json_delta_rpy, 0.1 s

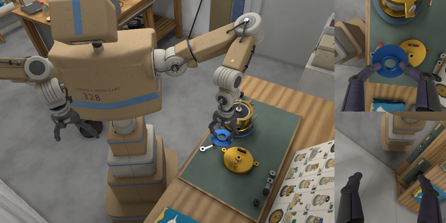R 265 -101 286, 0 0 -100, 0 100 0, 126, tips 0 -74 146, 0 74 147. L 203 461 147, 1 0 -100, 41 91 0, 39, tips 0 28 145, 0 -27 145. Base. Camera 824 284 999, -68 -5 -74, 2 100 -8

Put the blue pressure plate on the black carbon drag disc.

{"right": {"position": {"x": -0.1, "y": -0.4, "z": 0.0}}, "left": {"position": {"x": -17.6, "y": 11.4, "z": 12.8}, "grip": 0.19}}
